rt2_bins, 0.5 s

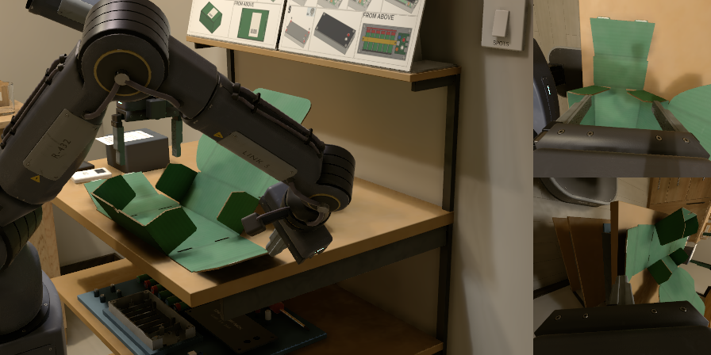R 454 -297 837, 12 71 -69, -12 70 70, 0. L 450 118 896, -5 0 -100, 100 1 -5, 109. Base. Camera -160 -1176 1287, 54 79 -30, 82 -57 -3

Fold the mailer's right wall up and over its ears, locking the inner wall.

0 127 128 115 128 127 128 255 128 128 128 128 128 128 2 128 128 128
